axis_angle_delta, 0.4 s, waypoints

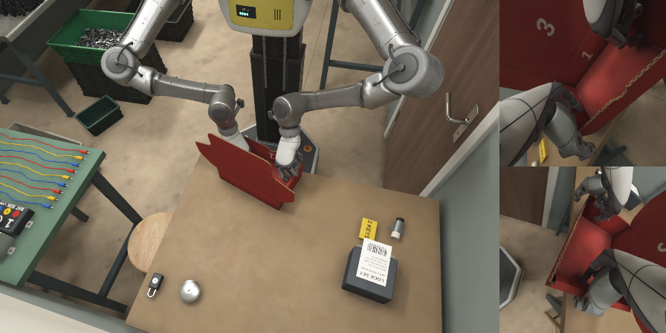R 468 -13 885, -10 -35 -93, 50 80 -35, 15, tips 16 32 133, 17 78 135, 7 47 74, -11 45 65. L 478 202 897, -9 40 -91, -96 21 19, 44, tips 12 -10 134, 16 -92 135, 7 -47 81, -10 -44 72. Base. Camera 1036 279 1808, -49 -21 -84, -28 96 -7

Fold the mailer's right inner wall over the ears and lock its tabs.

right position: 0.2 0.0 0.1; rotation: -0.75 0.62 -0.22 0.8; gripper: 0.1; thumb: 0.1 1.8 -0.5; index: 0.2 -1.6 -0.4; middle: 0.0 0.0 -0.1; ring: 0.0 0.0 -0.2
left position: -0.3 0.4 -1.4; rotation: 0.00 1.00 -0.03 3.2; gripper: 4.3; thumb: 0.0 0.0 0.0; index: -0.2 0.1 0.1; middle: 0.0 0.0 -0.1; ring: -0.1 -0.2 0.5
base: 0.0 0.0 0.0
